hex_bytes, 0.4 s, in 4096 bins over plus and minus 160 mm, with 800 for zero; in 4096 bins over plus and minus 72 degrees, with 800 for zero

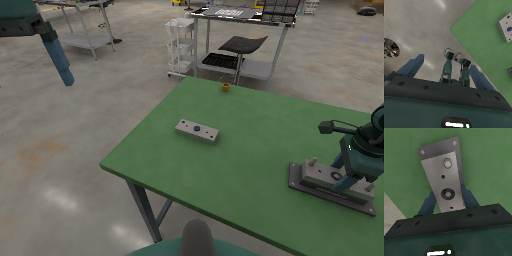R 380 415 260, 0 100 1, 41 -1 91, 58. L -277 148 280, 0 100 -1, 98 0 18, 110. Base. Head 1 43. Camera 1346, 0 68 74, 100 0 0

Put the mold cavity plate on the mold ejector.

8038048138017FA7FF4FE800800800800800800000800800800800800
